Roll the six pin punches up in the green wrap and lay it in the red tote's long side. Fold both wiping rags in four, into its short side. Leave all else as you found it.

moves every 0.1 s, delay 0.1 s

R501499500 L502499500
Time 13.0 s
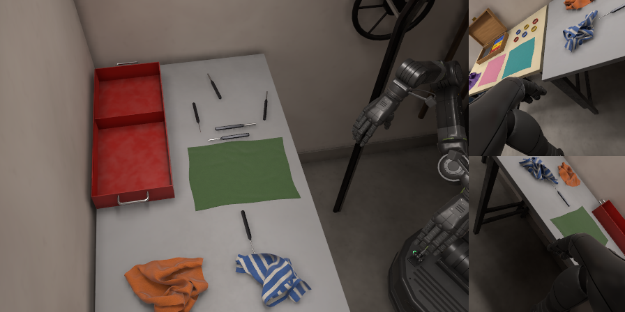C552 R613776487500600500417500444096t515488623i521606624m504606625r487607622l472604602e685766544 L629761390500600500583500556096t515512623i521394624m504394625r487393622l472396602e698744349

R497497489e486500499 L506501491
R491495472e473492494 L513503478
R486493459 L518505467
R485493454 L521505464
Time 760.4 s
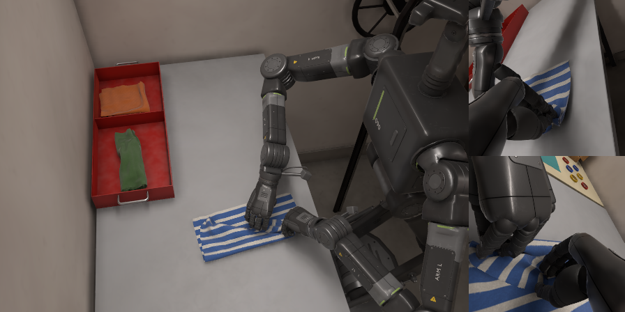C552 R523805424498600495466495406014t515532625i521561625m504560626r488562621l472562609e536745526 L547804417492599510561512421000t514448621i523445627m502448627r487453621l472451609e609759329

Rt500506500i500495500m500494500r500496500l500495500
Rt500507500i500495500m500494500r500496500l500495500
R500502502501500499500t500507499i500495500m500494499r500496500l500495500
Rt500508499i500495500m500494499r500496500l500495500
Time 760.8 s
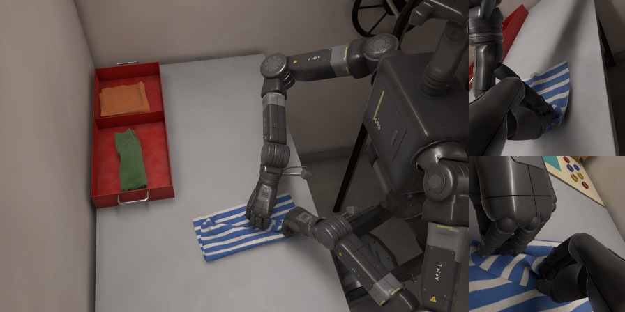C552 R523805424498600496466496406003t515537625i521555626m504554626r488557621l472556609e536744526 L547804417492599510561512421000t514448621i523445627m502448627r487453621l472451609e609759329

Rt500508499i500494499m500494499r500495500l501495500
Rt500504500i500493499m500495500r500495500l501495500
Rt501510497m501497499r500494500
Rt503527488i498486494m501493496r500495500
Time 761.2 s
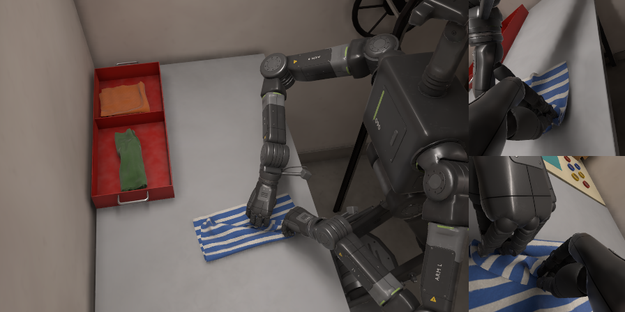C552 R523805424499600497466496406000t515539626i522551626m503550626r487551622l473550609e536744526 L547804417492599510561512421000t514448621i523445627m502448627r487453621l472451609e609759329

R500502502t505541478i497479490m501489493
Rt506543475i497477488m501487493
hold
Rt507533479m503489494
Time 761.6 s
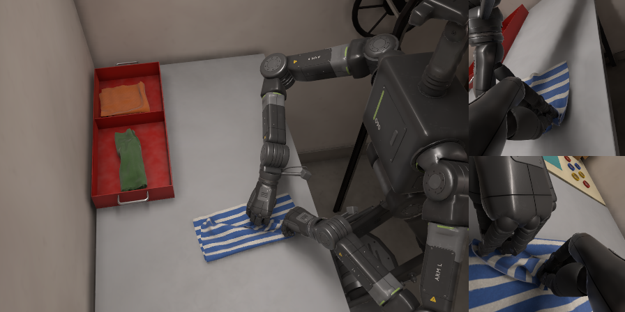C552 R523805424499600497466497406000t514551622i522548625m503548625r487547621l473549609e536744526 L547804417492599510561512421000t514448621i523445627m502448627r487453621l472451609e609759329

hold
hold
hold
hold
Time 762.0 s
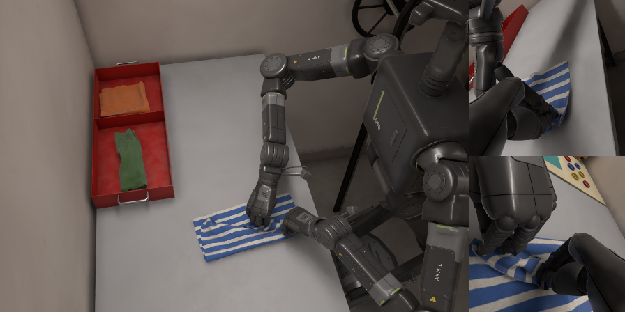C552 R523805424499600497466497406000t514553621i522548625m503548625r487547621l473549609e536744526 L547804417492599510561512421000t514448621i523445627m502448627r487453621l472451609e609759329

hold
Rt506530480
hold
hold
Rt508524484m501496498
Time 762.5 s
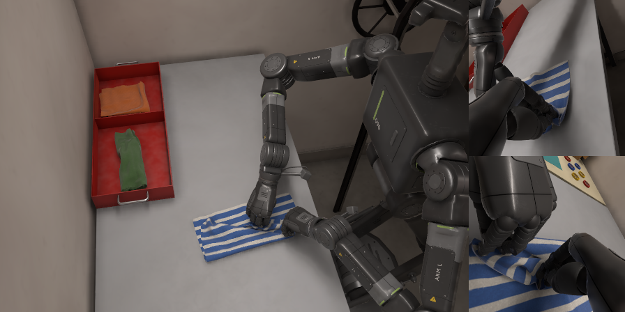C552 R523806424499600497466497406000t512558619i521546624m504541621r487547621l473549609e536744526 L547804417492599510561512421000t514448621i523445627m502448627r487453621l472451609e609759329

hold
R500499501
R500494502500501500500i497482490
R500490503499503500500
R501487503499503500500
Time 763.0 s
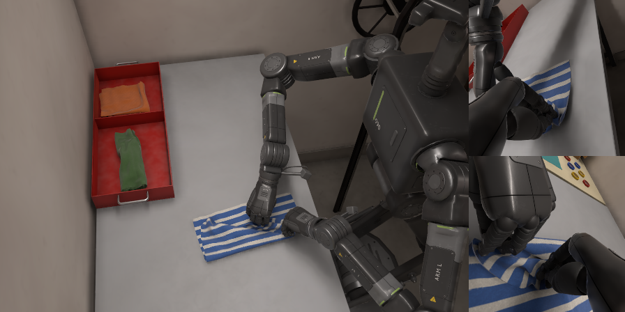C552 R523804425499600496464496407000t512558619i521546624m504541621r487547621l473549609e536744527 L547804417492599510561512421000t514448621i523445627m502448627r487453621l472451609e609759329

R502489506500504500500
R504487509500509500500
R504487512499513501500
R505487513499514501500
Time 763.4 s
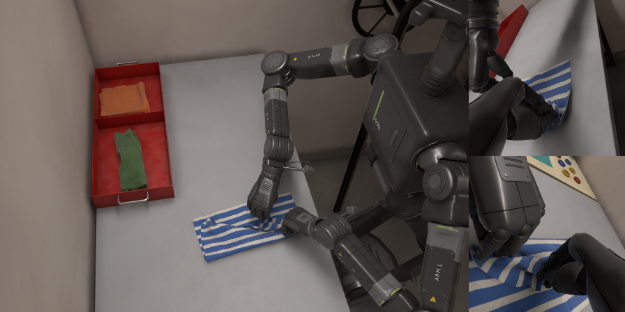C552 R524799428498600496454495411000t512558619i521546624m504541621r487547621l473549609e538744530 L547804417492599510561512421000t514448621i523445627m502448627r487453621l472451609e609759329

R504489513499512501500t503490504i499502501m500508503r500504500l500504500
R503493508499508500500
Rt502491505i500501499r500503500
Rt502499501i500495497m499507503
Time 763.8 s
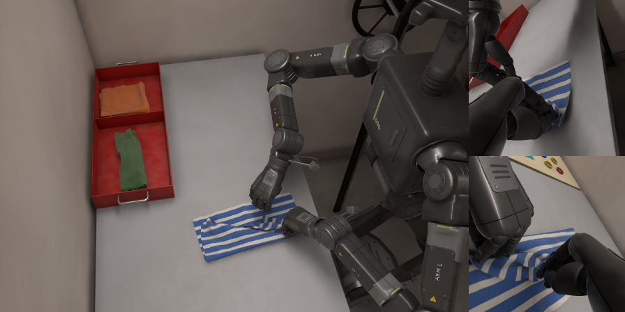C552 R525796431497600495444494418000t513556620i521549625m505541620r487551621l473553609e540746533 L547804417492599510561512421000t514448621i523445627m502448627r487453621l472451609e609759329

Rt501496501i501497498m498507504
Rt500491502i501499500m498508505
Rt499489503i501501501
hold
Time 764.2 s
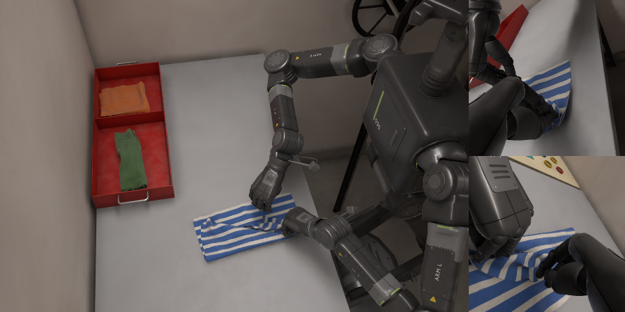C552 R525796431497600495444494418000t514556619i524549625m504541620r487551621l473553609e540746533 L547804417492599510561512421000t514448621i523445627m502448627r487453621l472451609e609759329

Rt498490503m498508505
Ri501501501
Rt497490503
Rt497490503m497509506
Rt496489503i501502501
hold
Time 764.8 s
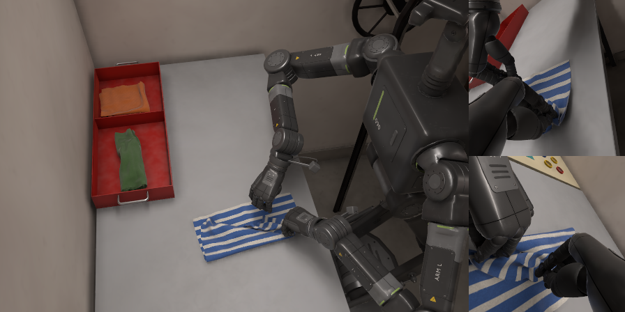C552 R525796431497600495444494418000t514554618i525549625m505540620r487551621l473553609e540746533 L547804417492599510561512421000t514448621i523445627m502448627r487453621l472451609e609759329

hold
Rt496491502
Ri501502500
Ri502502501
Rt495492502i503502501m496510506
R500500499500498500500t495489502i502505501m496512506r500503500l499502500e497495498
R499501496500495500500t494479504i503513503m495519507r500509501l500507500
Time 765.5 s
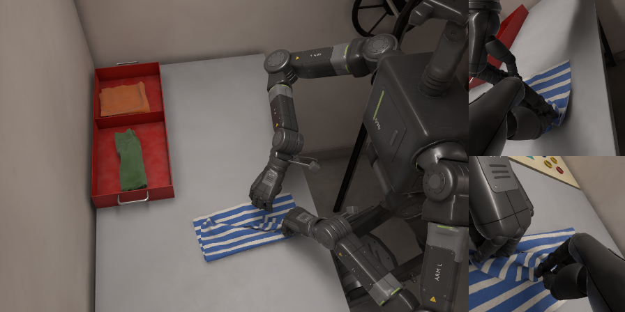C552 R525796431497600495444494417000t515553617i526549625m505539620r487551621l473553609e539745533 L547804417492599510561512421000t514448621i523445627m502448627r487453621l472451609e609759329

R498501493500492500500t494471504i501520504m495527508r500516501l500512500
R498502493500491500500t494470504i502521503m495529508r500511500l500516500
R498501493500492500500t497480502m498518503l499511500
R498501494500492500500t501493501i499509500r501504499l500507500
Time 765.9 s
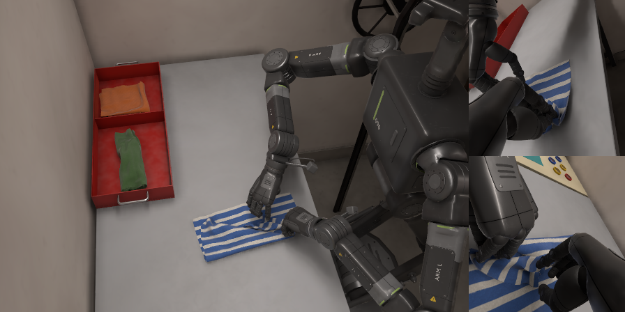C552 R524797428498600495454495411027t509525621i527566629m500566627r487565622l472569609e537743531 L547804417492599510561512421000t514448621i523445627m502448627r487453621l472451609e609759329

R498501493500492500500t502499502i498507500m500503500
R498503494500491500500t503501501i499506499
R499504494500493500500t502501501i498502498r500502500
R499504494500496500500t502501501
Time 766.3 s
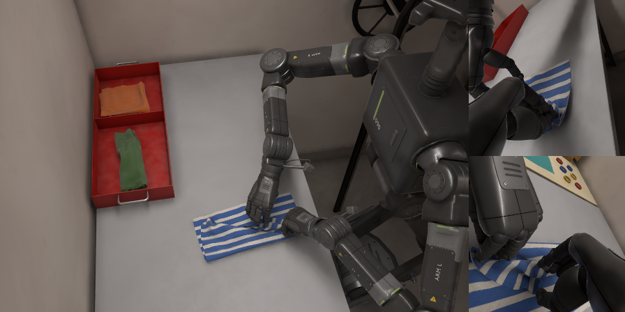C552 R523799425498600495464495407031t512524623i525569629m500570627r488568621l472571609e535741528 L547804417492599510561512421000t514448621i523445627m502448627r487453621l472451609e609759329

R500505495i498501497
R499507497t502501501i498501498
R500509499
R500509499
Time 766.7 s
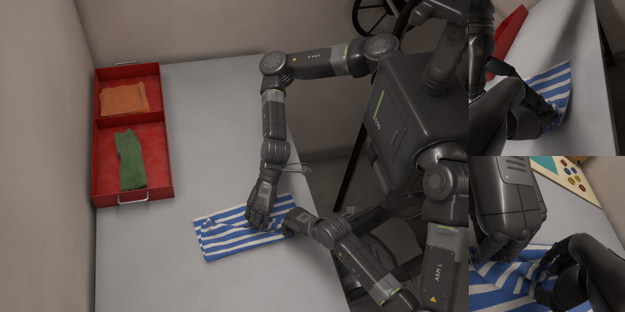C552 R523802423498600495466495406030t514524624i522570626m500570627r487569621l472571609e535743526 L547804417492599510561512421000t514448621i523445627m502448627r487453621l472451609e609759329

R501510500m500499499
R500510500m501499499
R501508500
Rm502500499
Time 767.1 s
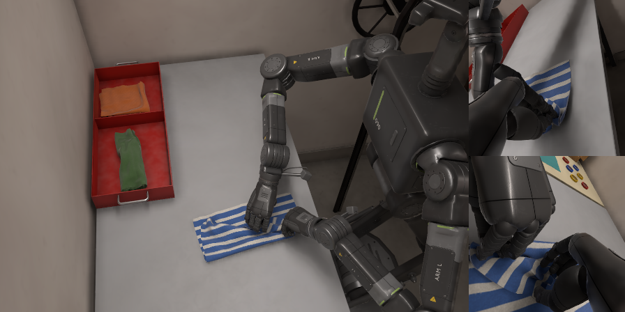C552 R523805423498600495466495406029t514524624i522569626m501569626r487569621l472571609e536745525 L547804417492599510561512421000t514448621i523445627m502448627r487453621l472451609e609759329

Rt501500500i499500499
R500502501500500500500m502500499
Rm502500500
Rt502501501m502500500
Rt502504500i500499500m501499500r500497500l500497500
R500502501499500500500t502517496i500492498m500495498r500495500l500495500
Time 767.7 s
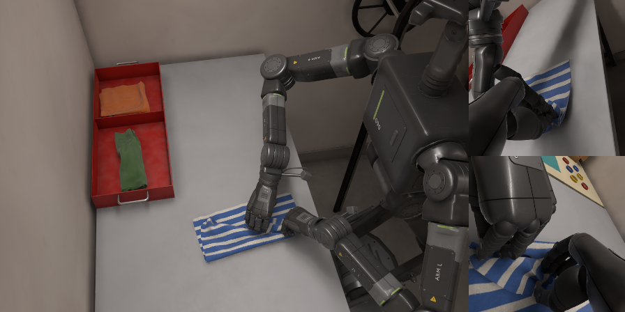C552 R523805423498600495466495406029t514525624i521569625m504569625r487569621l472571609e536745525 L547804417492599510561512421000t514448621i523445627m502448627r487453621l472451609e609759329

Rt504531489i500484496m500491497r500495500l500494500
R500502501498500501500t505537483i499480493m500489496r500496500
Ri499484494m500490497r500496500l500496500
Rt503520490i499485495m500492498r500496500l500496500
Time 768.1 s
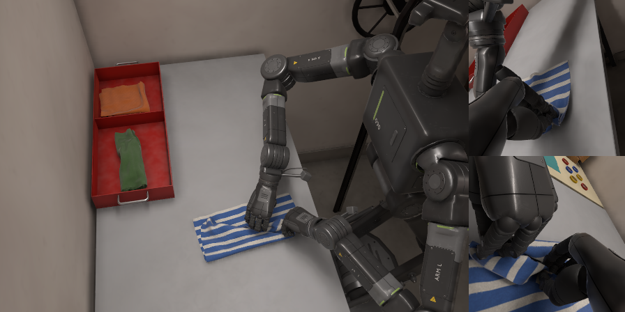C552 R523806423497600493466493406000t516545618i520560623m504561623r487563621l472565609e537746526 L547804417492599510561512421000t514448621i523445627m502448627r487453621l472451609e609759329

R500499501499500500500t503520489i500484494m500492498
R500499500498500500500t503522489i500482494m500492498r500496500l500497500
R500500500t503523487i500481493m501491497r500496500l500497500
R500500500498500501500i499480493m501490497l500497500
